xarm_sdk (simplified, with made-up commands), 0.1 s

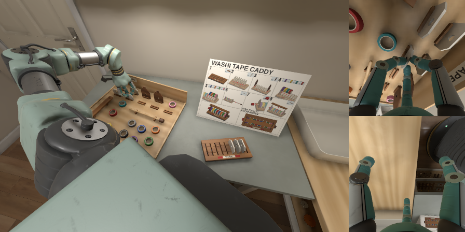R 303 -469 151, 0 0 -100, 0 100 0, 142, tips 0 -82 147, 71 41 147, -71 41 147. L 340 651 56, 7 2 -100, 22 98 3, 11, tips 0 16 147, 8 -5 145, -14 -7 147. Base. Head 42 52. Camera 80 51 594, 46 41 -78, 66 -75 0
right.set_servo_cartesian([303.3, -468.5, 151.1, -180.0, -0.1, -180.0])
right.set_gripper_position(850)
right.move_thumb(0.0, -81.8, 146.7)
right.move_index(70.7, 40.8, 146.7)
right.move_middle(-70.7, 40.8, 146.7)
left.set_servo_cartesian([340.4, 651.3, 56.2, 178.1, 3.4, 167.3])
left.set_gripper_position(69)
left.move_thumb(0.0, 16.0, 146.6)
left.move_index(8.1, -4.6, 144.7)
left.move_middle(-14.1, -7.4, 147.1)
base.move(0.0, 0.0, 0.0)
head.move(41.6, 51.6)

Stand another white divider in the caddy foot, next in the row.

right.set_servo_cartesian([303.3, -468.4, 151.2, -180.0, -0.1, -180.0])
left.set_servo_cartesian([340.3, 651.1, 56.3, 178.1, 3.4, 167.3])
left.set_gripper_position(0)
left.move_thumb(0.0, 15.6, 146.5)
left.move_index(0.1, 0.4, 140.7)
left.move_middle(-13.1, -7.4, 146.1)
head.move(41.5, 51.5)
